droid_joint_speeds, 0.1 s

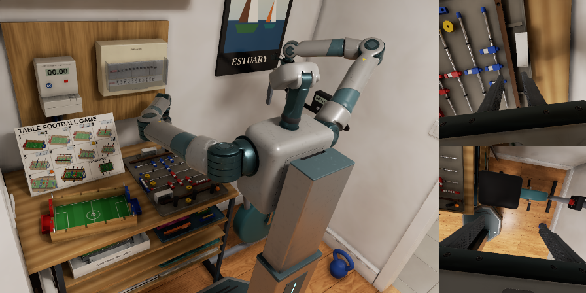R joints -15 130 22 117 127 -76 36, 462 -388 1249, 0 0 -100, 0 -100 0, 128. L joints 78 11 -85 52 80 -85 -51, 764 94 921, -1 -1 -100, 100 -3 -1, 42. Torso joints 790. Base. Camera -569 806 1903, 65 -54 -53, -57 -81 14

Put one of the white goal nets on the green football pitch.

[0.00, 0.01, 0.00, 0.01, 0.00, 0.00, 0.01, 0.00, 0.00, -0.13, 0.01, -0.33, -0.03, 0.03, -0.22, 0.67, 0.000, 0.000, 0.000, 0.00]
